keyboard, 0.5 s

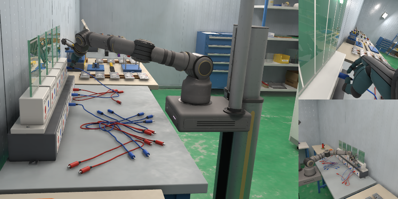R -375 301 1654, -44 90 5, 5 -4 100, 5, tips 10 27 89, 15 52 93, 5 38 52. Base. Camera 439, 1 26 97, 100 -5 0

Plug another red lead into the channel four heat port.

> d21 r35 w4 z7 thumb 3 -2 1 index 0 0 -1 middle 0 -1 9
